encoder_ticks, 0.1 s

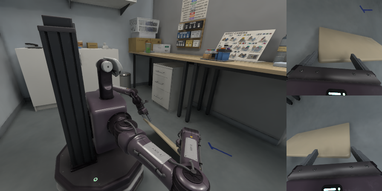R joints 90 81 -99 125 -53 -7 -47, 458 -243 219, 39 30 -87, 2 -95 -32, 110. L joints 89 78 -98 125 -53 -9 -44, 459 222 219, 38 -31 -87, -2 -94 33, 110. Torso joints 8. Base. Camera -93 -658 868, 46 81 -37, 87 -49 2
3069,2970,924,3469,1448,1963,1509,110,3060,2932,933,3472,1445,1948,1545,110,8,0,0,2048

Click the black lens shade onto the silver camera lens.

3086,2973,945,3478,1421,1984,1528,110,3077,2935,953,3481,1419,1970,1563,110,8,0,0,2048
